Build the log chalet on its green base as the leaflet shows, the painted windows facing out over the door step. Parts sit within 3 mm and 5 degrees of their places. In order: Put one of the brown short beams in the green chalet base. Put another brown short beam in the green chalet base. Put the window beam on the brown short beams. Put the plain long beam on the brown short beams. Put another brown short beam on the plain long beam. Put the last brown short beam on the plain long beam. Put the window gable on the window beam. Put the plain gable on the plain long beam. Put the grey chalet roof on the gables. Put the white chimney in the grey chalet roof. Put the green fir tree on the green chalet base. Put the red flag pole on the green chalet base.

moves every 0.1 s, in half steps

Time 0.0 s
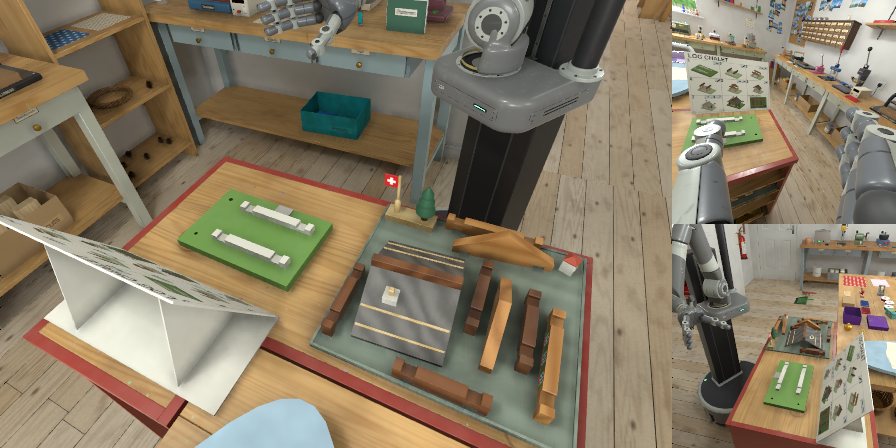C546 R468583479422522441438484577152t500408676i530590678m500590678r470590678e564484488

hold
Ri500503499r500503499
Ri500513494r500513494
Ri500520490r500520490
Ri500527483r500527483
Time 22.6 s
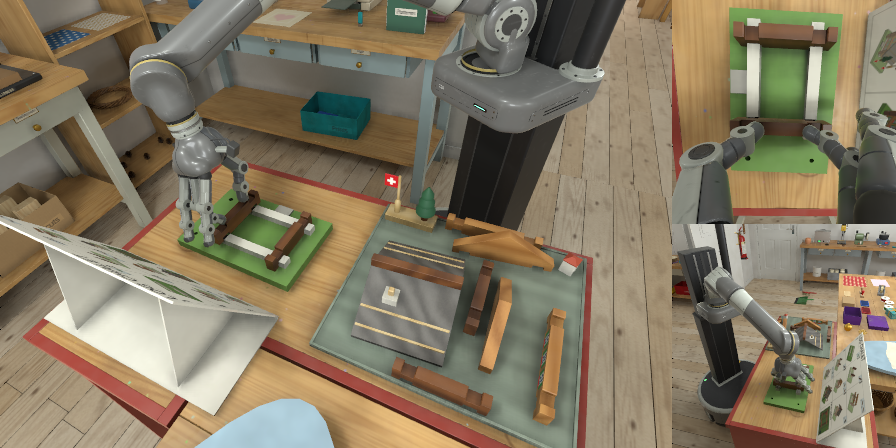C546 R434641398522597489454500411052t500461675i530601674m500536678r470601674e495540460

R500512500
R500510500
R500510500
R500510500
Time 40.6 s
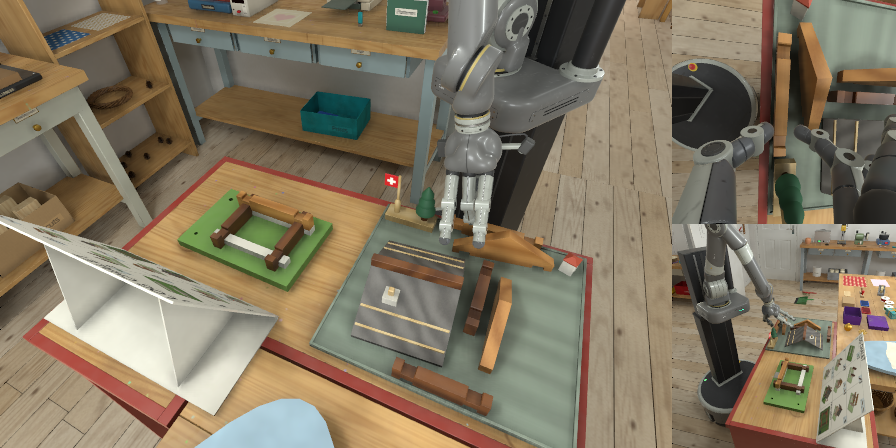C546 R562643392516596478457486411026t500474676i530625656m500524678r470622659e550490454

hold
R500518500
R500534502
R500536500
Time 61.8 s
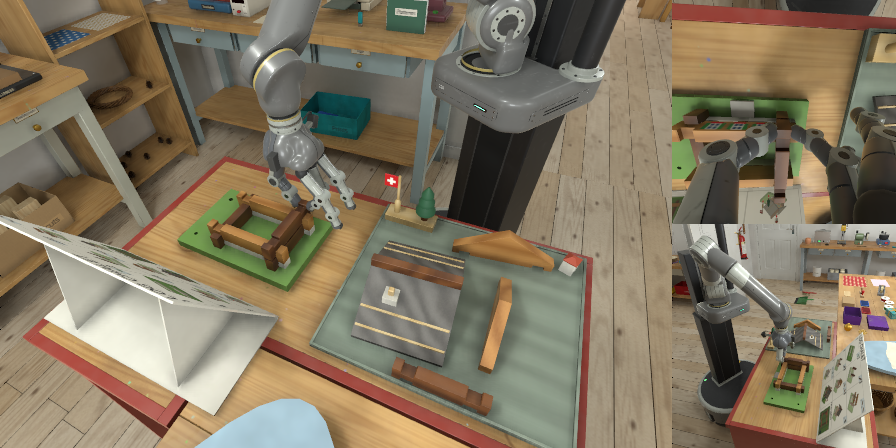C546 R474639398506600497589493455013t500480675i530595676m500517677r470595676e511513469

hold
hold
hold
R500502500t500515494m500477490
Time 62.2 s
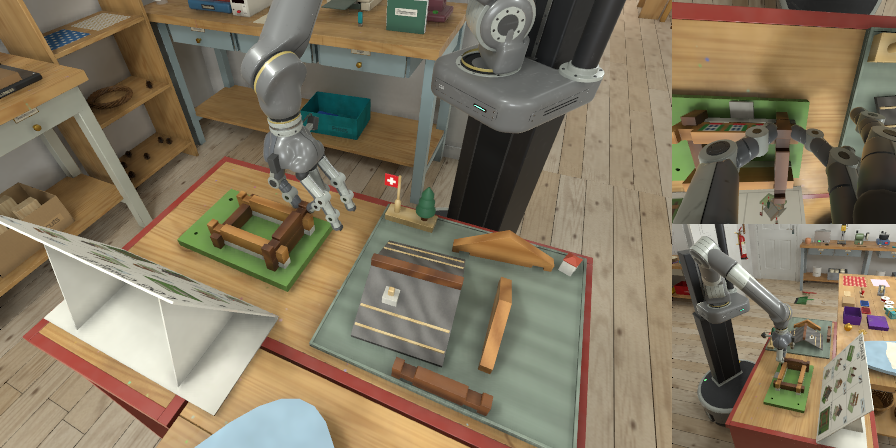C546 R474640398506600497589493455013t500480675i530595676m500517677r470595676e511514469

Rt500505498m500492497
Rt500499500m500501500
Rt500498500m500502500
Rt500497500m500502500
R500500500t500497500m500502500
Ri500502499m500502500r500502499
Rt500498500
R500498500t500498500
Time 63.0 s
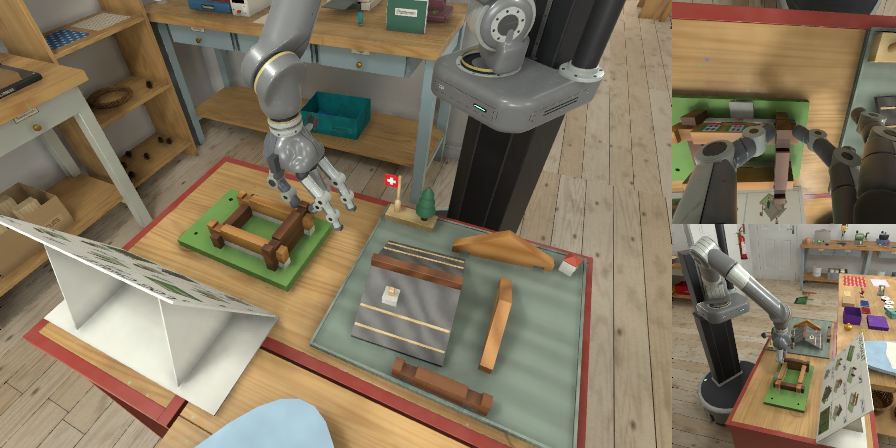C546 R474640398506600497589493455022t500476675i530596675m500522678r470596676e511514469

R500484500
R502470500i500504498r500504498
R502476500i500513493m500501500r500514492
Ri500516491r500517490
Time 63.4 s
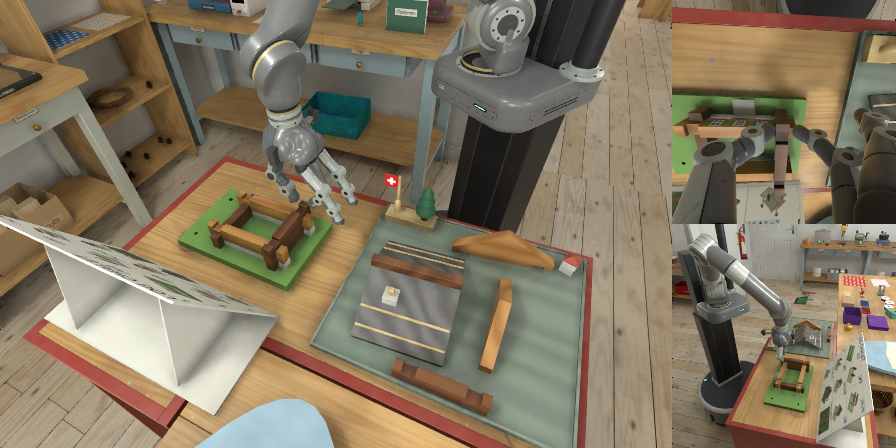C546 R474636398506600497589493454024t500475675i530601673m500522678r470601673e513511470

Ri500519488r500516490
Rt500500501i500515490r500512492
R501496496498500500500t500495501i500511492m500505500r500509493
R511478480496500503500t500487500i500506495m500514500r500508494
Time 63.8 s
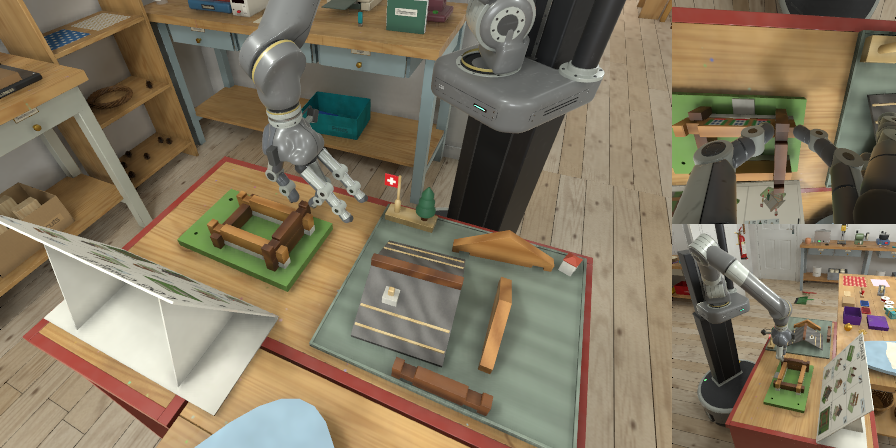C546 R474636397506600496589493455026t500474676i530622659m500524678r470619662e513511470

R527458462495500505500t500480500m500520500
R542456439493500505500r500503497
R551468422493498505500
R554480415491498507500m500504500
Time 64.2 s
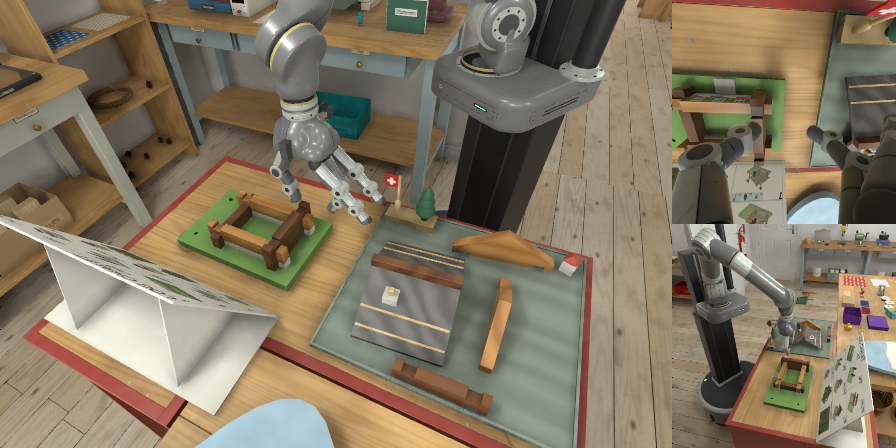C546 R482627385502600492589494455063t500456676i530624657m500542678r470624658e518507466

R556486413489500508500e515492467
R558490415489500508500
R556494415489500508500
R558498413489500508500
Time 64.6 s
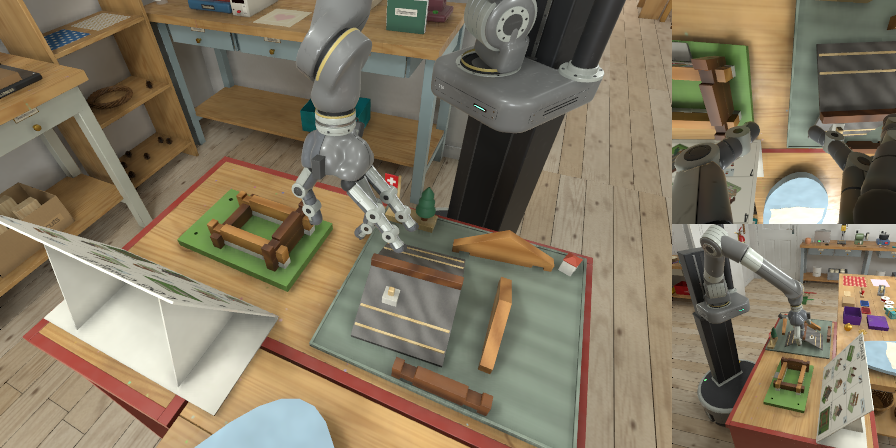C546 R494625366496599484589496455066t500454676i530624657m500544678r470624657e522505457

R558500413489498506500
R556504415487498506500
R556506415487500508500
R558508415489500508500
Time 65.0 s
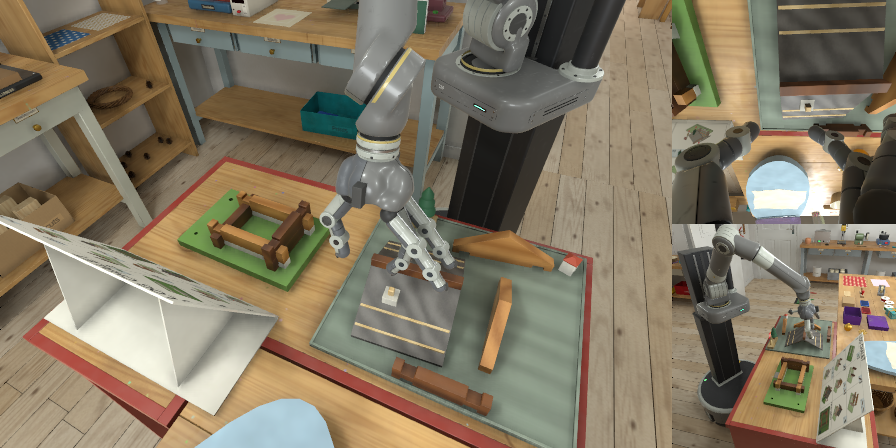C546 R507626346491597476590497456066t500454676i530624657m500544678r470624657e526506445

R558510413489498508500
R556514415487498508500
R557518417487498508500
R559522417489498508500e527522435
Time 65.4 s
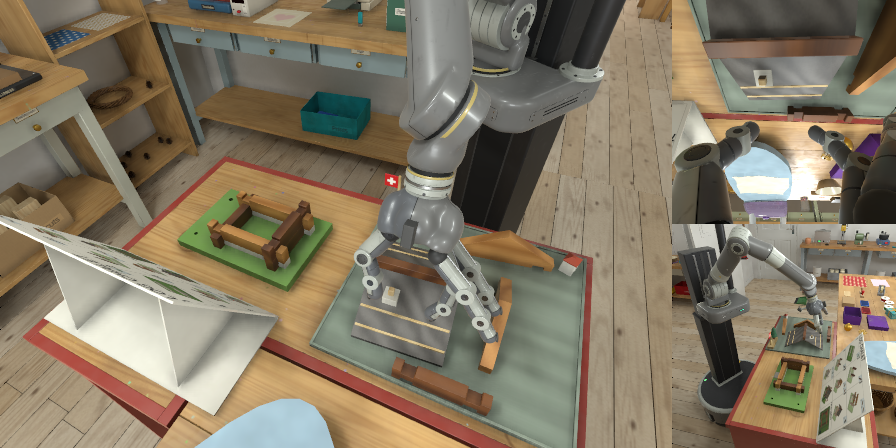C546 R520629327487594468590498457066t500454676i530624657m500544678r470624657e532509431

R555526419489500508500e529526435
R547530431489500508500
R538532444491498505500
R527534460492498503500
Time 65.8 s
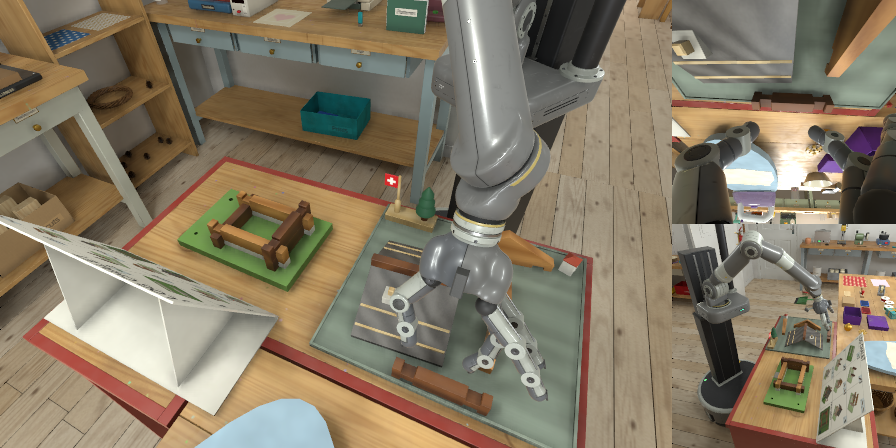C546 R530635311483591462591500458066t500454676i530624657m500544678r470624657e538515418

R513532478496500503500
R503518492
R500506500
hold
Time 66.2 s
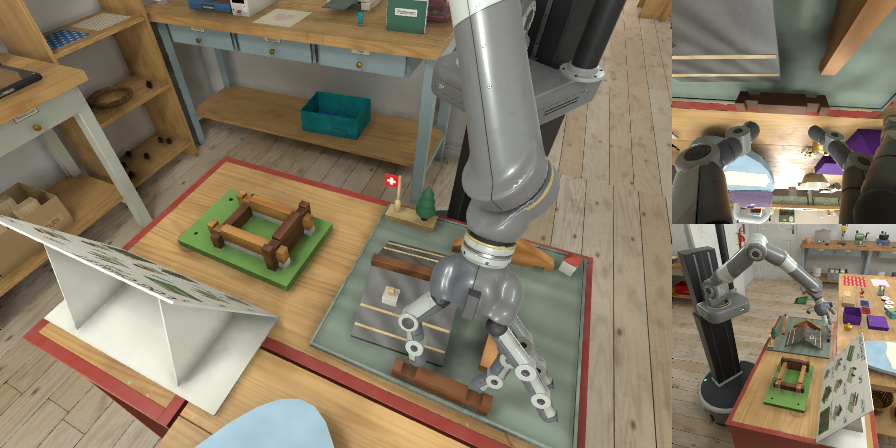C546 R532640308482590461591500457066t500454676i530624657m500544678r470624657e540518414

hold
hold
R498510500
R498522500498500500500
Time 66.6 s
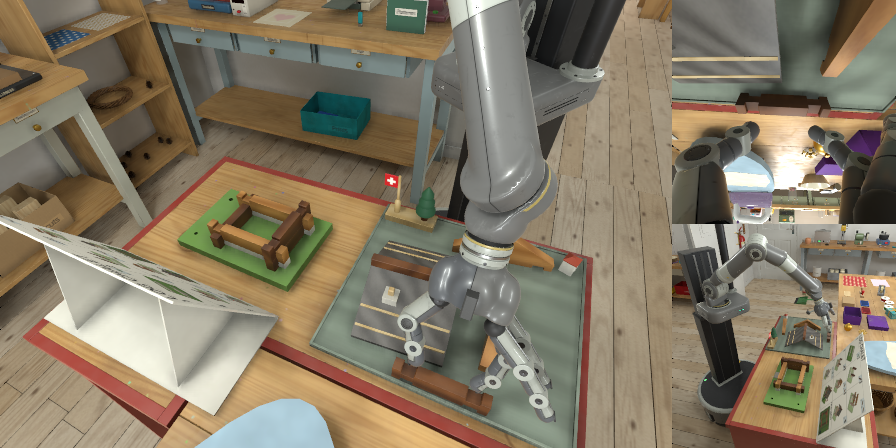C546 R532641308482590461591500458066t500454676i530624657m500544678r470624657e540518414

R500532500
R500532502
R500526502
R500518500
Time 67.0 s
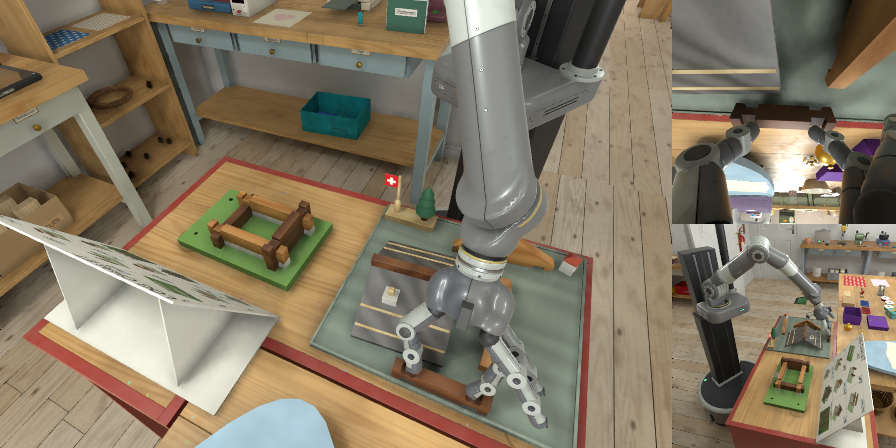C546 R532648308481590460591500458066t500454676i530624657m500544678r470624657e540521411

R500508500
hold
R500502500
hold
Rm500496500
Rt500503500r500500501
Rt500506500i500496504m500492499r500498502
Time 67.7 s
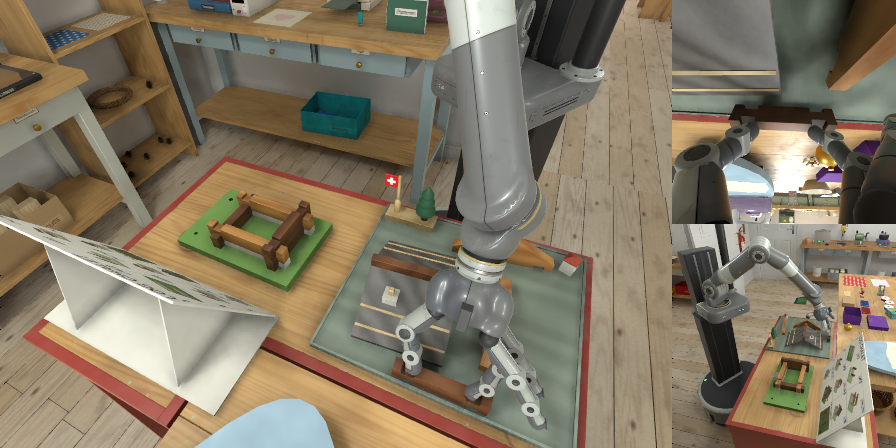C546 R532648308481590460591500458066t500454676i530624657m500543678r470625656e541521410

Ri500493506r500494505
Rt500506499m500493499r500493506
Rt500507499m500492499r500493505
Rt500507499i500495503m500491499r500493505
